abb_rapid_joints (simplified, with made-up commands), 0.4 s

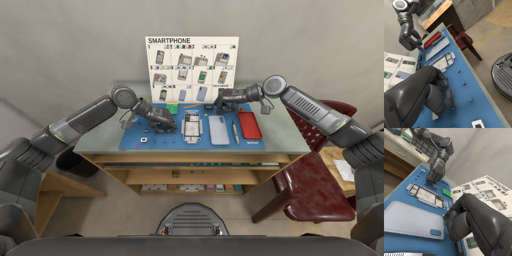R joints 65 49 -64 93 112 -51 -48, 505 -119 66, 9 33 -94, 24 91 34, 0, tips 21 45 80, 17 48 125, 6 44 75, -10 40 66, -23 39 60. L joints 60 45 -61 104 91 -68 -37, 432 113 16, 0 -2 -100, -9 100 -2, 2, tips 18 -34 106, 18 -60 107, 7 -43 74, -10 -41 66, -21 -39 60. Torso joints 291. Base. Head 0 50. Camera 90 0 494, 61 0 -79, 0 -100 0
T_ROB_R: MoveAbsJ [65.2,48.8,-64.2,92.9,111.6,-51.2,-48.5], v10, fine, tool0;
T_ROB_R: g_MoveTo 0.0;
T_ROB_R: Set_thumb [20.6,44.7,80.2];
T_ROB_R: Set_index [17.1,48.1,124.6];
T_ROB_R: Set_middle [5.8,43.8,74.5];
T_ROB_R: Set_ring [-10.2,40.3,65.8];
T_ROB_R: Set_little [-22.5,38.8,60.0];
T_ROB_L: MoveAbsJ [59.7,45.0,-60.7,103.7,90.7,-68.0,-36.5], v10, fine, tool0;
T_ROB_L: g_MoveTo 2.4;
T_ROB_L: Set_thumb [17.5,-34.1,106.1];
T_ROB_L: Set_index [18.3,-59.8,107.5];
T_ROB_L: Set_middle [6.7,-43.3,74.5];
T_ROB_L: Set_ring [-9.7,-40.5,66.5];
T_ROB_L: Set_little [-21.5,-39.1,59.9];
Set_torso [290.9];
Set_base [0.0,0.0,0.0];
Set_head [-0.1,50.1];

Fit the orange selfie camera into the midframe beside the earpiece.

T_ROB_R: Set_thumb [20.5,44.7,80.1];
T_ROB_R: Set_index [17.6,48.3,125.1];
T_ROB_R: Set_middle [5.8,43.1,75.0];
T_ROB_R: Set_ring [-10.2,40.4,65.7];
T_ROB_R: Set_little [-22.4,38.3,60.1];
T_ROB_L: g_MoveTo 0.0;
T_ROB_L: Set_thumb [17.5,-38.1,106.1];
T_ROB_L: Set_index [19.3,-53.3,107.6];
T_ROB_L: Set_middle [6.6,-43.3,74.6];
T_ROB_L: Set_ring [-9.7,-40.6,66.6];
T_ROB_L: Set_little [-21.3,-39.1,60.1];
Set_base [0.0,-0.1,0.0];
Set_head [-0.2,50.0];
